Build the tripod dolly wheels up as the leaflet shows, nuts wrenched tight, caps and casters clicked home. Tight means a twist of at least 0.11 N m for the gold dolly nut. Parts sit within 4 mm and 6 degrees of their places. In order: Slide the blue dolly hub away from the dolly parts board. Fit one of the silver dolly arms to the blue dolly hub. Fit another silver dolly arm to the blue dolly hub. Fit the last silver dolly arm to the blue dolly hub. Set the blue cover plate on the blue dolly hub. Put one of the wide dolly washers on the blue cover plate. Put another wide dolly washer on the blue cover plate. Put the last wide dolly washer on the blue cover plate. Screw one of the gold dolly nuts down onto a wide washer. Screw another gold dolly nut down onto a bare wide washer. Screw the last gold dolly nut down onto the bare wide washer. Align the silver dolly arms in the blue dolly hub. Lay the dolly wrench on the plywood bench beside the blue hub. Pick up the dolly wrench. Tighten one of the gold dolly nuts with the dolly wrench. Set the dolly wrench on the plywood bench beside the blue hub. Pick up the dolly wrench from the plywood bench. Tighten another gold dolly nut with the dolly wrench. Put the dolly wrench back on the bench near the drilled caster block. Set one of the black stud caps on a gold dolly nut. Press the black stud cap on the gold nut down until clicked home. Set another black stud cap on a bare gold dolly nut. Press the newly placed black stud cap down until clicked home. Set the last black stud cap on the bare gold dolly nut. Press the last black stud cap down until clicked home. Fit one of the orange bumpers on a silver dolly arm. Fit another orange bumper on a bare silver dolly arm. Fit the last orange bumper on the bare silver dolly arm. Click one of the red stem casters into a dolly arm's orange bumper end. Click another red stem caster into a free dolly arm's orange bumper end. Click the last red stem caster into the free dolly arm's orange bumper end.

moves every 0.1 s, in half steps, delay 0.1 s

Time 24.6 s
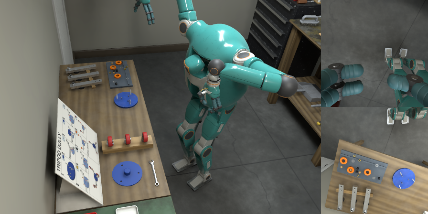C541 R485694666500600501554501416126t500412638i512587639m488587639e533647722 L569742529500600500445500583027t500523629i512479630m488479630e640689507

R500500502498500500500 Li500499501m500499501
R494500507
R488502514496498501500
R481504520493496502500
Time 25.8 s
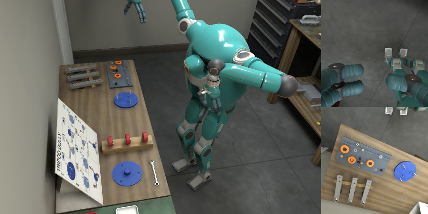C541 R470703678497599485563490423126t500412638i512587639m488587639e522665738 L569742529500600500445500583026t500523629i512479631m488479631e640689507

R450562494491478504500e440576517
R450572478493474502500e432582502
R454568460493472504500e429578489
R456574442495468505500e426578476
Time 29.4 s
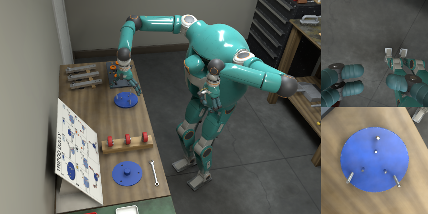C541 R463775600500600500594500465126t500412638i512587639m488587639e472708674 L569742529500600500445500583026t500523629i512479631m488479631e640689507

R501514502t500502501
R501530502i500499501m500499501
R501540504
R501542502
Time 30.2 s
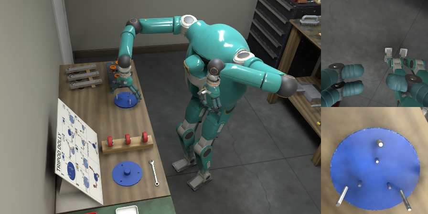C541 R464788601500600500594500465126t500414638i512586639m488586639e472714674 L569742529500600500445500583026t500523629i512479631m488479631e640689507

R498516500
hold
R500500500
hold
Rt500504502i500498502m500498502
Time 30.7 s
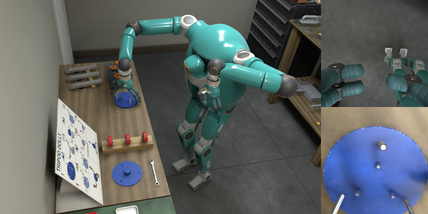C541 R464792601500600500594500465126t500414639i512585639m488585639e472716674 L569741529500600500445500583026t500523629i512479631m488479631e640689507

Rt500511507i500490507m500490507
Ri500489507m500489507
Rt500510504i500487505m500487505
Rt500509502i500486502m500486502
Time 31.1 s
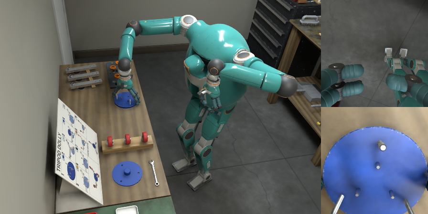C541 R464792601500600500594500465126t500423644i512577645m488577645e472716674 L569742529500600500445500583026t500523629i512479631m488479631e640689507

Rt500505500i500501500m500501500
Rt500504502i500496503m500496503
Rt500513505i500488505m500488505
Rt500519506i500479506m500479506
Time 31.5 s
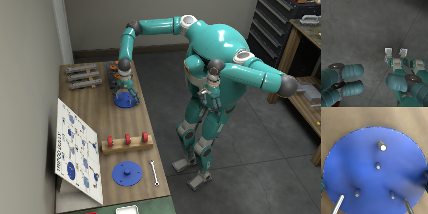C541 R464792601500600500594500465126t500425645i512576646m488576646e472716674 L569741529500600500445500583026t500523629i512479631m488479631e640689507

hold
Rt500525507i500477505m500477505
Rt500526507
hold
R496502499i500479505
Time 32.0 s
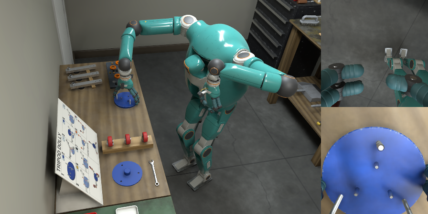C541 R464792601500600500594500465126t500425645i512573646m488573646e472716674 L569742529500600500445500583026t500523629i512479631m488479631e640689507

R494502492
R488502483
R481500469498502500500
R475500457498504500500
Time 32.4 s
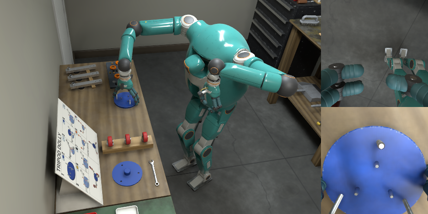C541 R464792600500600501594500465126t500426645i512573646m488573646e472717672 L569741529499600500445500583026t500523629i512479631m488479631e640689507

R471500450
R475500451496502501500
R479500458496502501500
R485500468
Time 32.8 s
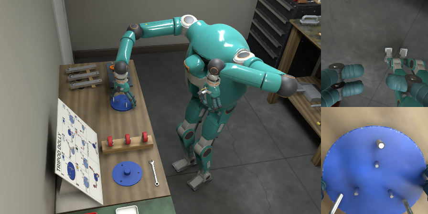C541 R459792593500600501593500462126t500425645i512573646m488573646e473718665 L569741529500600500445500583026t500523629i512479631m488479631e640689507

R489500477
R492500482
hold
hold
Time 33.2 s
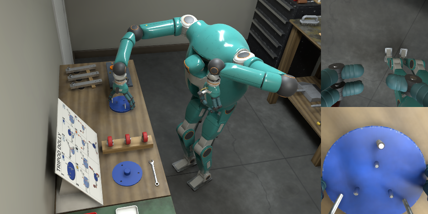C541 R458792591500600501593500462126t500425645i512573646m488573646e474718662 L569741529499600500445500583026t500523629i512479631m488479631e640689507

R498502500500500500500
hold
hold
R500502500
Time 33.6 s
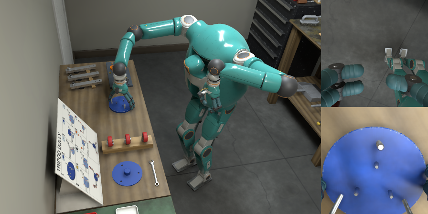C541 R458792591500600501593501462126t500425645i512573646m488573646e474718662 L569742529500600500445500583026t500523629i512479631m488479631e640689507

R500500500
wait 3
Rt500524506
Rt500511504i500490503m500490503
Rt500499500i500501500m500501500
Rt500499500i500502500m500502500
Rt500498499i500503499m500503499
Rt500497499i500503499m500503499
Rt500492495i500508496m500508496
Rt500491494i500510494m500510494
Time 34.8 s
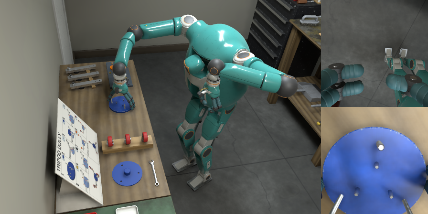C541 R458792591500600501593501462126t500422644i512576645m488576645e474718662 L569742529500600500445500583026t500523629i512479631m488479631e640689507

Rt500494495i500508495m500508495
Ri500504497m500504497
hold
hold
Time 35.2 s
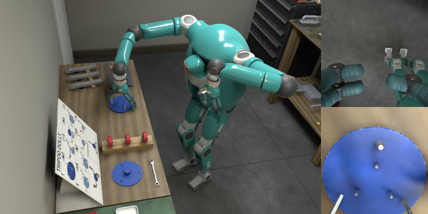C541 R458792591500600501593500462126t500414639i512585640m488585640e474718662 L569742529500600500445500583026t500523629i512479631m488479631e640689507

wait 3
R500492498498500500500
R499480494
R498464493
R499450496
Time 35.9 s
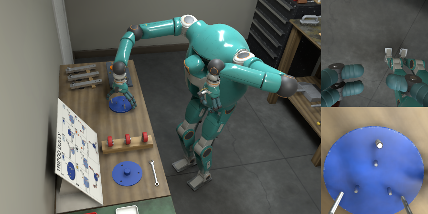C541 R458790590500600500593500462126t500413638i512585640m488586640e474717662 L569742529500600500445500583026t500523629i512479631m488479631e640689507

R500438500498500500500
R502428500
R500434502
R500452500
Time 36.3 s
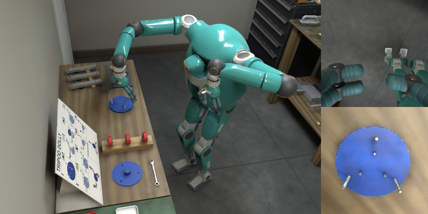C541 R458777590500600499593499462126t500414638i512585640m488586640e473711663 L569742529500600500445500583026t500523629i512479631m488479631e640689507

R500474500
hold
R500498500
hold
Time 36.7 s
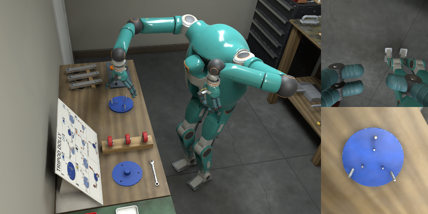C541 R458770590500600499592499462126t500414638i512585640m488586640e473707663 L569742529500600500445500583026t500523629i512479631m488479631e640689507

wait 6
Rt500502502i500498501m500498501
Rt500506504i500494504m500494504
Rt500509506i500491506m500491506
Rt500509506i500490506m500490506
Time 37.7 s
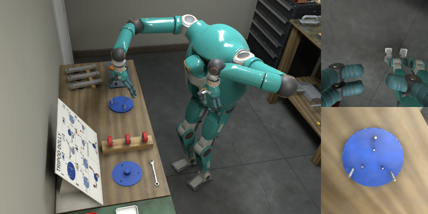C541 R458770590500600499592499462126t500417641i512583642m488583642e473707663 L569742529500600500445500583026t500523629i512479631m488479631e640689507

hold
hold
hold
Rt500501500
R500496500498498500500t500506500i500495500m500494500
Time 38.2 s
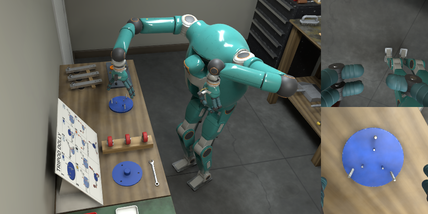C541 R458770590500600499592499462126t500424646i512574647m488574646e473707663 L569742529500600500445500583026t500523629i512479631m488479631e640689507

R500482502t500512500i500488500m500488500
R497466512500494500500i500489500m500488500
R491454537500476502500t500509499i500489499m500489499
R485454562500458502500t500507500i500489500m500489500
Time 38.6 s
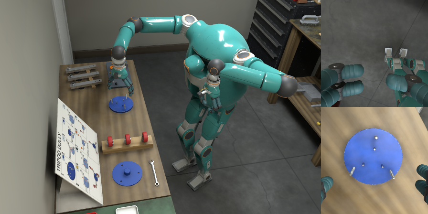C541 R457766591500600499593499464111t500435646i512564647m488563647e473705665 L569742529500600500445500583026t500523629i512479631m488479631e640689507

R477468587500444500500t500506500i500489500m500488500
R474486601500436500500t500506500i500488500m500488500
R475494605500434500500t500506500i500489500m500488500
R475492603500434502500t500507500i500489500m500488500
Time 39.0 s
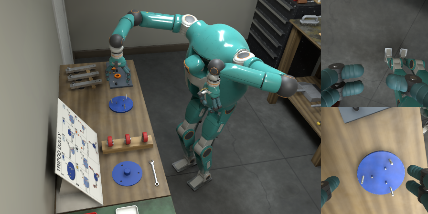C541 R453760608500600499600500502090t500443646i512551647m488550647e472702681 L569742529500600500445500583026t500523629i512479631m488479631e640689507

R473494605501432502500t500508500i500488500m500488500
R473494603502434500500t500509500i500488500m500488500
R473494603500434500500t500509500i500490500m500495500
R473494605500432502500t500509500i500495500m500495500
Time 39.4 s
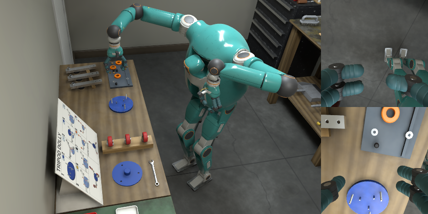C541 R448758630500600499587500549067t500452646i512537647m488536647e475701700 L569742529500600500445500583026t500523629i512479631m488479631e640689507

R475494603500432502500t500509500i500497500
R475494603502432500500t500511500e534482566
R473492603502432500500t500505499i500494499m500494499
R473492603500432502500t500503500i500499500m500499500
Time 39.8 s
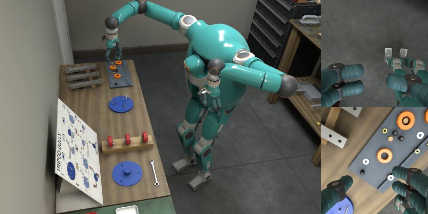C541 R442757653501600500553500585051t500463646i512532647m488532647e481698717 L569741529500600500445500583026t500523629i512479631m488479631e640689507

R473496605500432502500t500505499i500497500m500497500
R473494603500432502500t500502500i500502500m500502500
R475494595502436500500
R478494585502444500500m500502500
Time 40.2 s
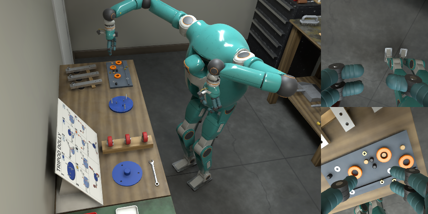C541 R436755675500600499506501600043t500468645i512529647m488529646e489695728 L569742529500600500445500583026t500523629i512479631m488479631e640689507

R482496566501456502500
R490498543500470502500
R495498521500486500500
hold
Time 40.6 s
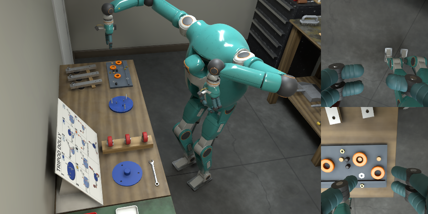C541 R433754690500600500474500596046t500468646i512531646m488531646e494694733 L569742529500600500445500583026t500523629i512479631m488479631e640689507

hold
hold
B502501501
B510505505
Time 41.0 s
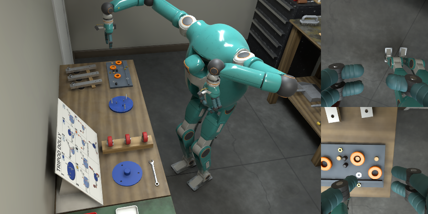C541 R432754690500600500472500596046t500468646i512531646m488531646e494694733 L569742529500600500445500583026t500523629i512479631m488479631e640689507

B523511511
B537517516
B544520519
B543519519
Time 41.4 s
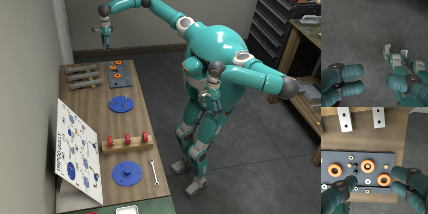C541 R426754679500600500470500595046t500468646i512531646m488531646e486694722 L567741521499600499442500582026t500523629i512479631m488479631e638689501

B534515516
B519509509
hold
hold
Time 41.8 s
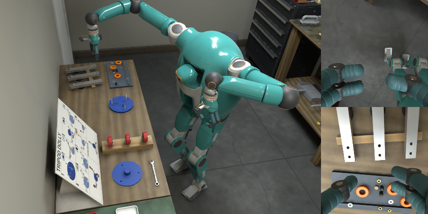C541 R415754655501600501465499594046t500468646i512531646m488531646e473694704 L563742504500600500439500579026t500523629i512479631m488479631e636689489

hold
hold
hold
hold
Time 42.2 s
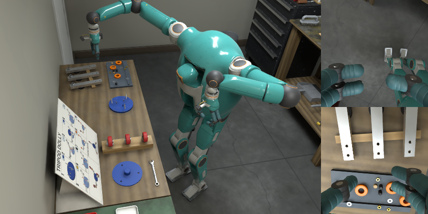C541 R416754657500600500465500594046t500468646i512531646m488531646e474694704 L564741506500600500439500579026t500523629i512479631m488479631e636689490

hold
hold
hold
hold
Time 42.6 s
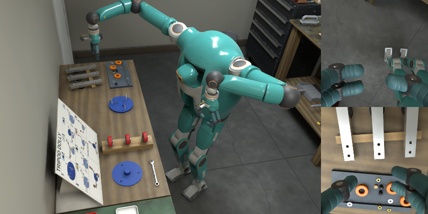C541 R416754657500600500465500594046t500468646i512531646m488531646e474694704 L564741506500600500439500579026t500523629i512479631m488479631e636689489

R485508508
R467516517
R445530527
R428538534
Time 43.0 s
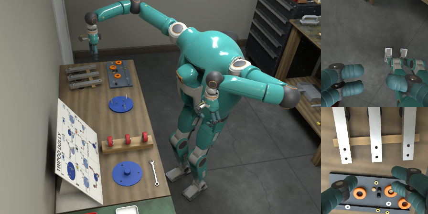C541 R413756658500600500465500594046t500468646i512531646m488531646e473695703 L564742506500600500439500579026t500523629i512479631m488479631e636689489

R416544538499500502500
R411548541
R418554539
R433556533
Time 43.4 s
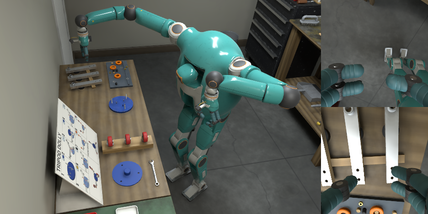C541 R396765666501600500465501594046t500468646i512531646m488531646e465703694 L564742506500600500439500579026t500523629i512479631m488479631e636689489

R456550520
R481540508
R494522505
R497506501
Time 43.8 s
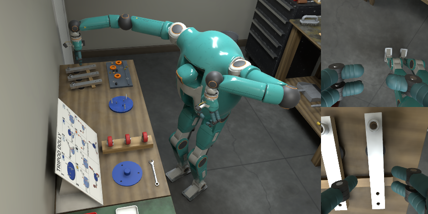C541 R386775671501600500465500594046t500468646i512531646m488531646e460711682 L564742506500600500439500579026t500523629i512479631m488479631e636689489

hold
hold
hold
hold
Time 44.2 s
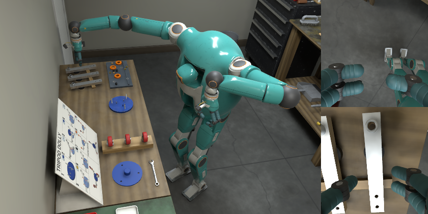C541 R386776671500600500465500594046t500468646i512531646m488531646e460712682 L564742506500600500439500579026t500523629i512479631m488479631e636689489

hold
R499498502
hold
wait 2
R500516500t500503500i500498500m500498500
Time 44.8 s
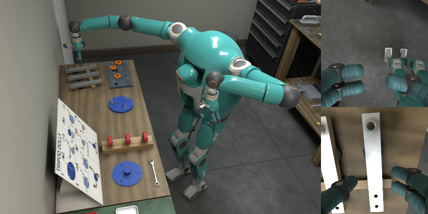C541 R386776672500600500465500594046t500468646i512531646m488531646e460712682 L564742506500600500439500579026t500523629i512479631m488479631e636689489

R500530500t500510498i500493499m500493499
R501542498t500504499i500497500m500497500
R500544500500498500500t500499500i500500501m500500501
R500540500i500502501m500502501
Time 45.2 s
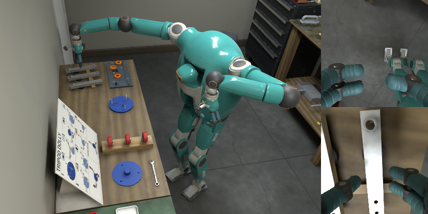C541 R386781672500600500465500594035t500474644i512527646m488527646e459714681 L564742506500600500439500579026t500523629i512479631m488479631e636689489

R500532500
R498518499
hold
hold
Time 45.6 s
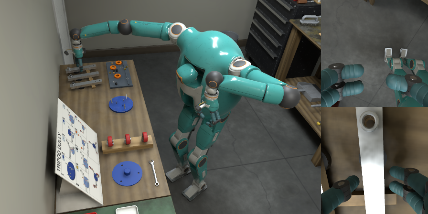C541 R386788672500600500464500593041t500470645i512529647m488528647e459718680 L564742506500600500439500579026t500523629i512479631m488479631e636689489

hold
Rt500508501i500491500m500491500
Rt500511501i500488500m500489500
Rt500502499i500497499m500497499
Rt500509497i500492498m500492498
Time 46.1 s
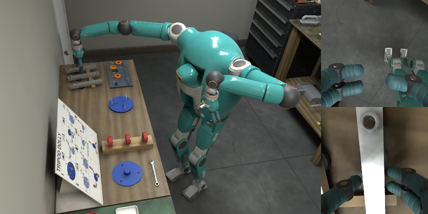C541 R386788672500600500464500593029t500476646i512523647m488522647e459718680 L564742506500600500439500579026t500523629i512479631m488479631e636689489

Rt500515494i500488496m500488496
Rt500520493i500484495m500484495
hold
hold
R500482500
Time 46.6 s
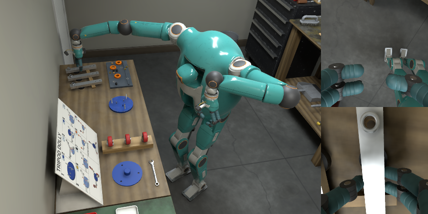C541 R386788672500600500464500593022t500479645i512519646m488519646e459718680 L564742506500600500439500579026t500523629i512479631m488479631e636689489

R502460501
R503430497
R510412488497494501500
R529426461498482499500
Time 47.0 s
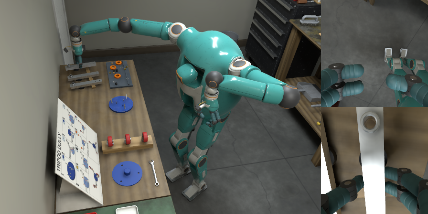C541 R386781671500600500464500593022t500479645i512519646m488519646e460714682 L564741506500600500439500579026t500523629i512479631m488479631e636689489

R550452436500470500500
R561478421502464501500
R564492418500462500500
R565500416499462497500
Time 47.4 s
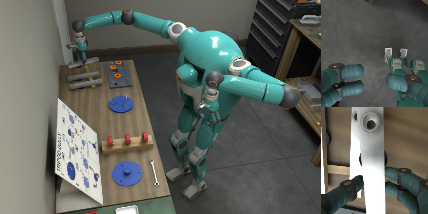C541 R395769660499600500447499585022t500480645i512519646m488519646e463706690 L564742506500600500439500579026t500523629i512479631m488479631e636689489

R564498418501462498500e503488503
R562498417500462500500e499488496
R562498417498462499500
R563498415498462499500
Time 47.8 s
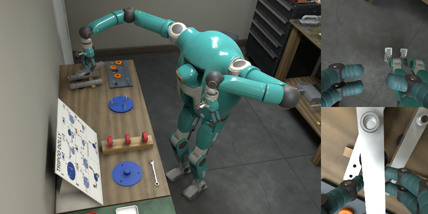C541 R408770642500600500425499567022t500480645i512519646m488519646e464703692 L564742506500600500439500579026t500523629i512479631m488479631e636689489

R564500418500462500500
R564500418500462500500
R562498417501462498500
R562498417501462498500
